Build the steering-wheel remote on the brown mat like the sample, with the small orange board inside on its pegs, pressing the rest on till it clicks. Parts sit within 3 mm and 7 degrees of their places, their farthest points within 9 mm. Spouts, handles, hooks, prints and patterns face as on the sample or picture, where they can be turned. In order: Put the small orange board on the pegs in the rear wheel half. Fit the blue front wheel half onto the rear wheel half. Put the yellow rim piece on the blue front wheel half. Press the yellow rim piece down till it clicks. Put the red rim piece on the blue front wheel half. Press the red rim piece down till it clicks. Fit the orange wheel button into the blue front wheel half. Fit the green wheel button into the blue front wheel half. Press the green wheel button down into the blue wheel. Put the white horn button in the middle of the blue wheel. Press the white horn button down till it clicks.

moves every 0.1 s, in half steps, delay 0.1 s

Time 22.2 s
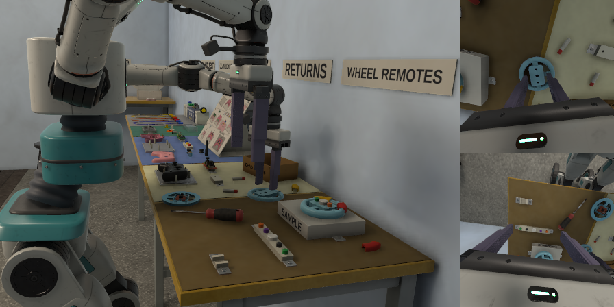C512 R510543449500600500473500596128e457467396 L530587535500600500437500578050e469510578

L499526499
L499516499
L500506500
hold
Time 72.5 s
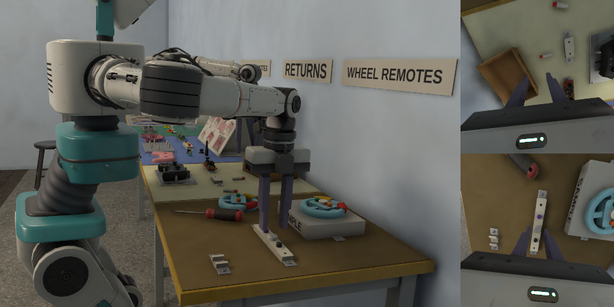C512 R526584451500600500596500529034e479509393 L517573588500600500402500480048e447499616

hold
R500502500
R501504496
R502508489
R503508484
R502510486
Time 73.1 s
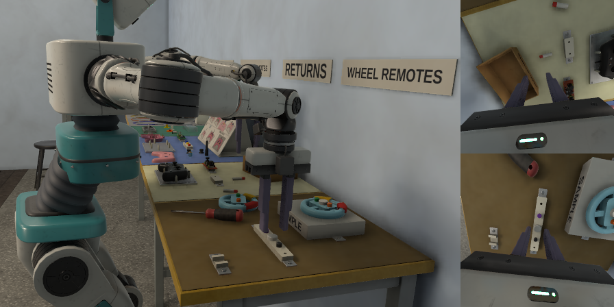C512 R526585450500600500596500529034e479509393 L517573588500600500402500480048e447499616

R501514493
R500516497
R500516500
R501516501
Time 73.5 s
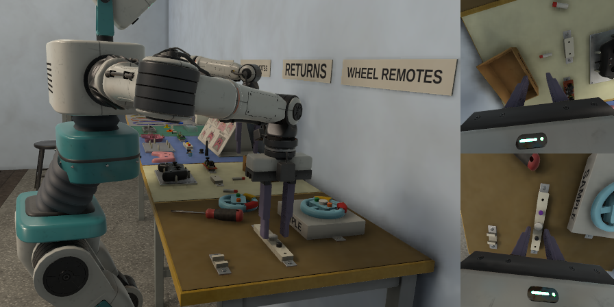C512 R527588448500600500596500529034e478509393 L517573588500600500402500480048e447499616

hold
hold
R500500500
hold
R500500500500500500466
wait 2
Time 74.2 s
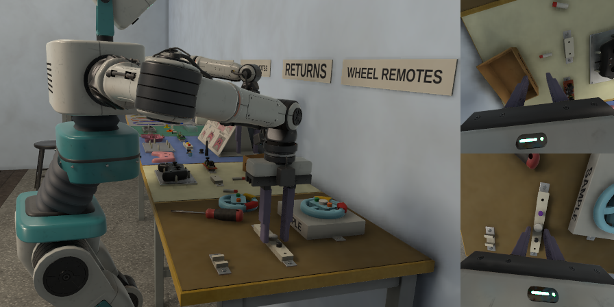C512 R527590449500600500596500529034e478509393 L517573588500600500402500480048e447499616

hold
hold
hold
R499498499
R499486499
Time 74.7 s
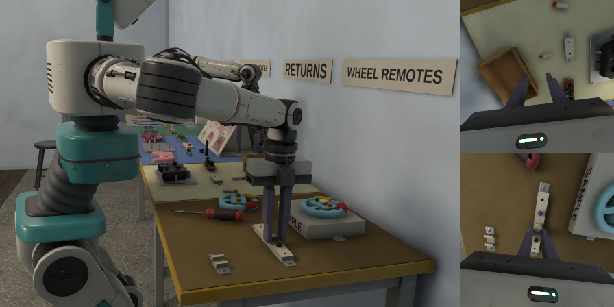C512 R527590449500600500596500529021e478509393 L517573588500600500402500480048e447499616

R496472504
R490458526
R485452551
R478468576
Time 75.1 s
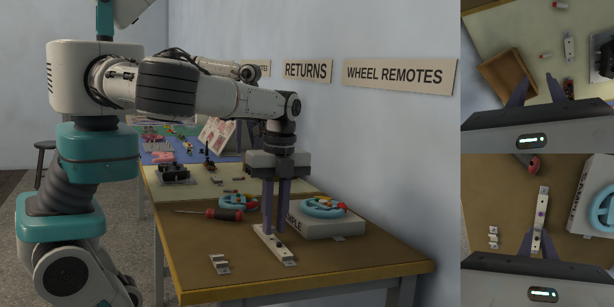C512 R526585451500600500596500528021e479509393 L517573588500600500402500480048e447499616

R473488591
R472498598e565534550
R471500600
R469500598
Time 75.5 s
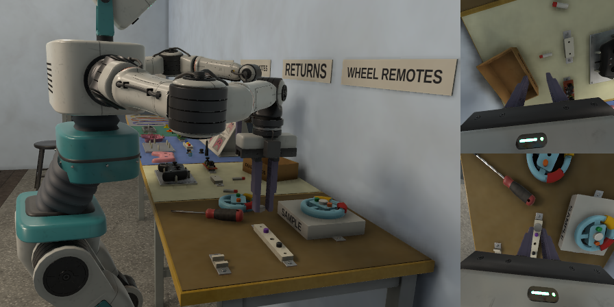C512 R521580469500600500596500528021e490516401 L517573588500600500402500480048e447499616

R469500598
R470500597
R470500597
R470502594
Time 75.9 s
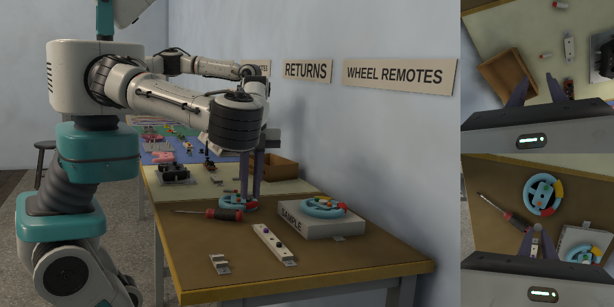C512 R514580491500600500596500528021e505523418 L517573588500600500402500480048e447499616

R473504585
R482508559
R491512532
R497510513
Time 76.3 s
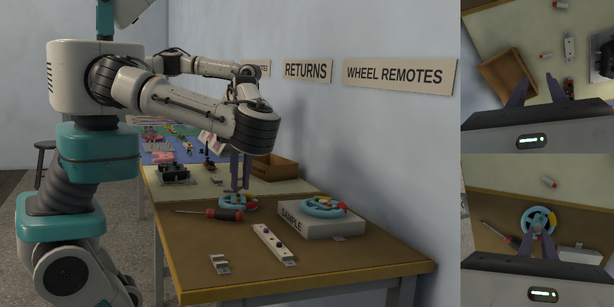C512 R509581508500600499596500528021e513529436 L517573588500600500402500480048e447499616

hold
hold
hold
R501504496500510500500
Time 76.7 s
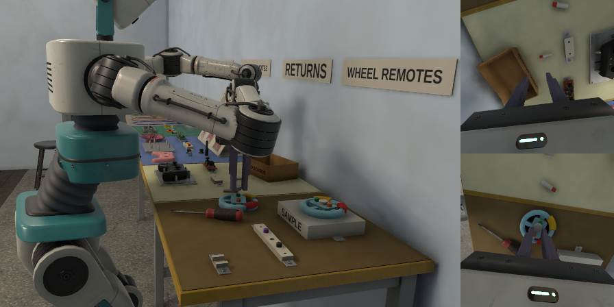C512 R509582511500600500596500528021e513529437 L517573588500600500402500480048e447499616

R499506492500522500500
R501506490500524500500
R501508490500524500500
R499508492500524500500
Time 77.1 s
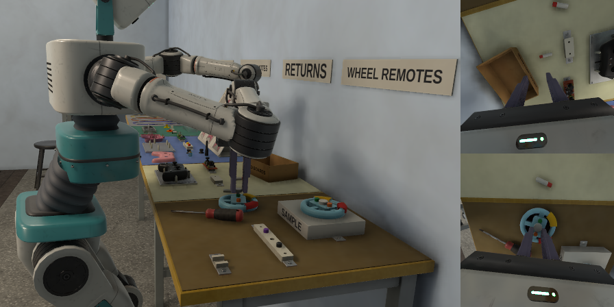C512 R509584509500600500599500514020e512530435 L517573588500600500402500480048e447499616

R499508492500524500500
R500508494500514500500
R500508497
R500508500
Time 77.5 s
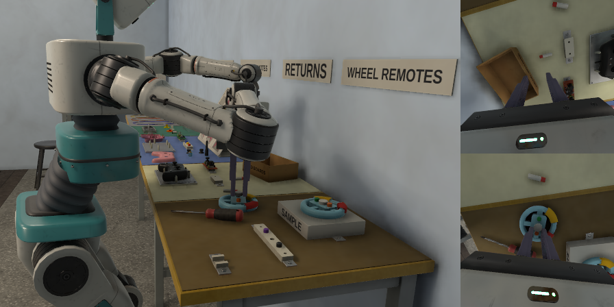C512 R509585507500600500600500501020e511531433 L517573588500600500402500480048e447499616

R500510500
R500510500
R500508500
hold
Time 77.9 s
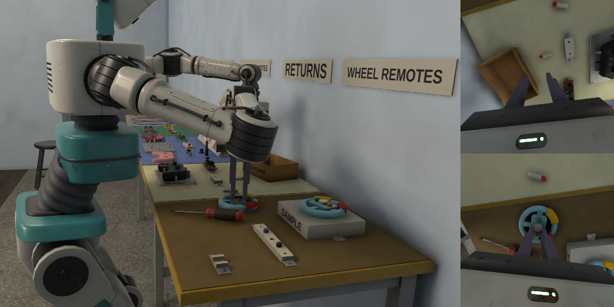C512 R509587507500600500600500501020e511531433 L517573588500600500402500480048e447499616

hold
hold
R500500500500502500523
hold
hold
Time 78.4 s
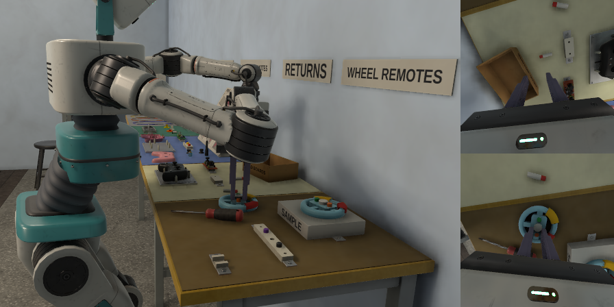C512 R509588507500600500600500500020e511532433 L517573588500600500402500480048e447499616

hold
hold
hold
R500494500
R500484500
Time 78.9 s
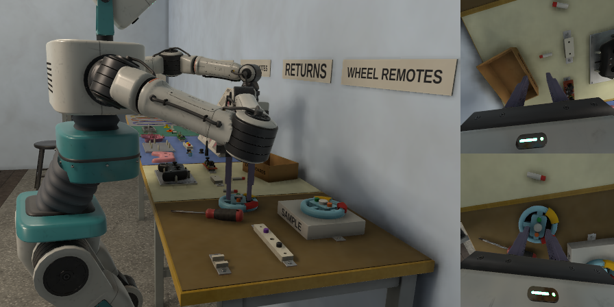C512 R509588507500600500600500500043e511532433 L517573588500600500402500480048e447499616

R507482504
R519488509
R526496513
R529502515
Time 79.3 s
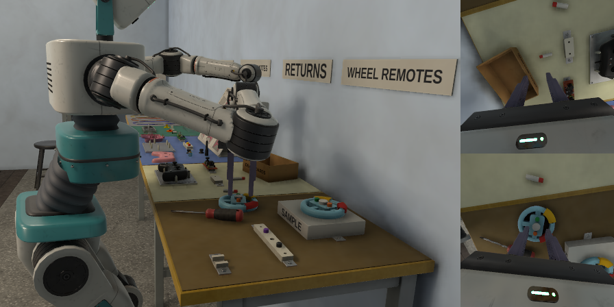C512 R511585508500600500600500500043e512530434 L517573588500600500402500480048e447499616

R525512511
R513522506
R504530501
R500538500
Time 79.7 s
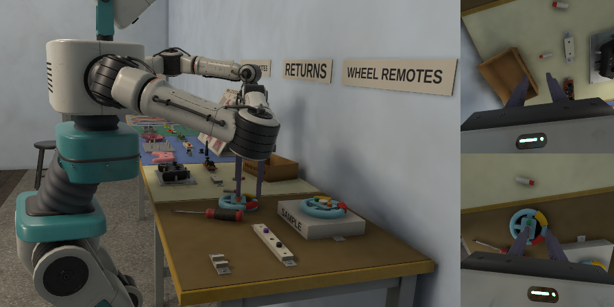C512 R515586510500600500600501500044e512531436 L517573588500600500402500480048e447499616

R500544500
R500544500
R500530500
R501504499
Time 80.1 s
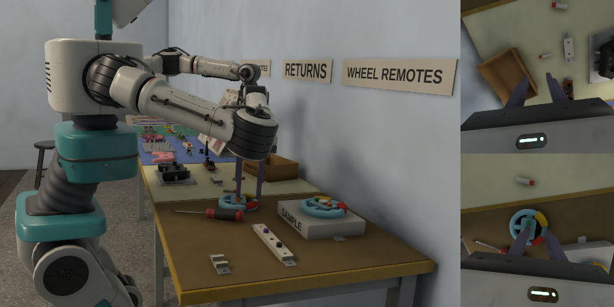C512 R515587511498600500600502501044e512531436 L516573588500600500402500480048e447499616

R500484500500500494500
R500470500e506480500
R504452498
R514434496e510456501
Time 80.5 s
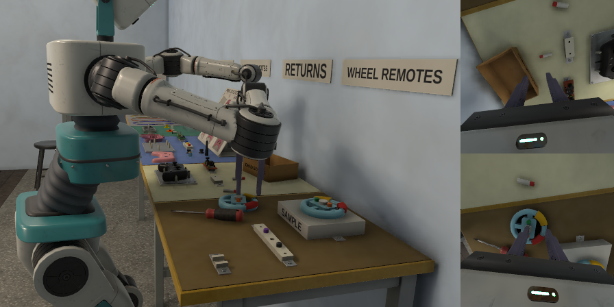C512 R515584511499600500600501501043e513530437 L517573588500600500402500480048e447499616

R535428494e510446498
R559438488e507444495
R578458484e502458491
R591478482e501472496
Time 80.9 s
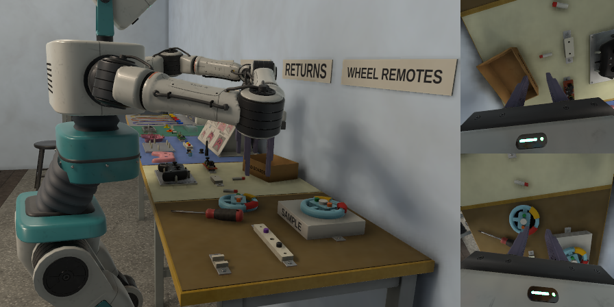C512 R521571509500600500600500501043e515519436 L517573588500600500402500480048e447499616

R592492480e501486501
R590498483
R574502486
R550502488
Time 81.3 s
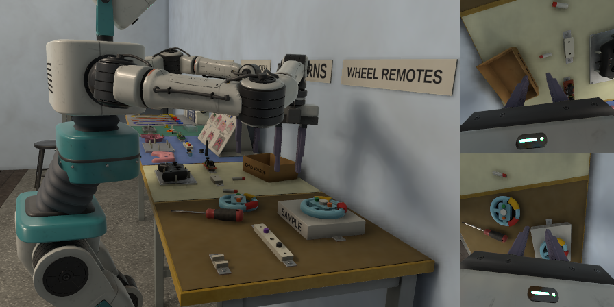C512 R542567505499600500600501501043e515515437 L517573588500600500402500480048e447499616

R527500494
R511500499
hold
hold
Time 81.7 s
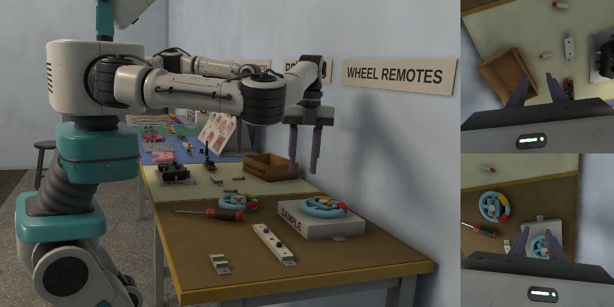C512 R550567503500600500600500501043e516515438 L517573588500600500402500480048e447499616

hold
hold
hold
hold
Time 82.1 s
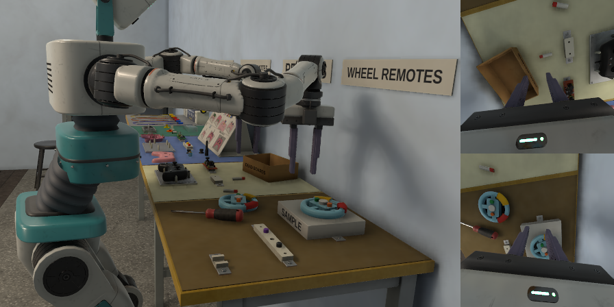C512 R550567503500600500600500501043e516515438 L517573588500600500402500480048e447499616

hold
hold
hold
hold
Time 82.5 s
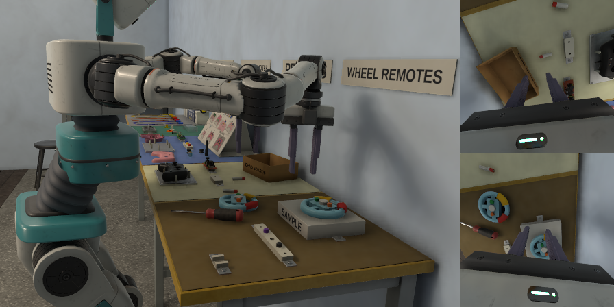C512 R550567503500600500600500501043e516515438 L517573588500600500402500480048e447499616

done
